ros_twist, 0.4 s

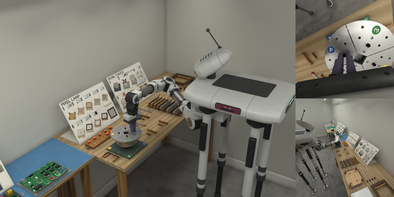R 579 205 987, 0 0 -100, 21 98 0, 9. Base. Camera -488 1559 2063, 51 -73 -45, -82 -57 -2

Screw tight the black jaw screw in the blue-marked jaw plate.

twist: {linear: {x: 0.000, y: -0.001, z: 0.000}, angular: {x: -0.01, y: 0.01, z: -2.24}}
gripper: {position: 0.000}
cmd_vel: {linear: {x: 0.000, y: 0.000}, angular: {z: 0.000}}
